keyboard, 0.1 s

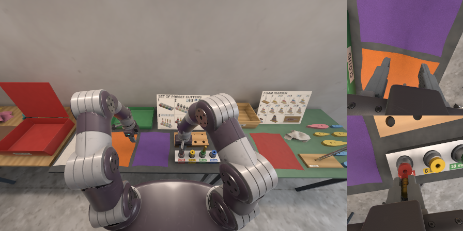R 56 686 340, 0 100 0, 100 0 -1, 13. L -258 670 409, 1 100 0, -1 0 -100, 52. Base. Head 0 48. Camera 838, 0 74 67, 100 0 0

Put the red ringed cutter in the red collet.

R> f3 x13
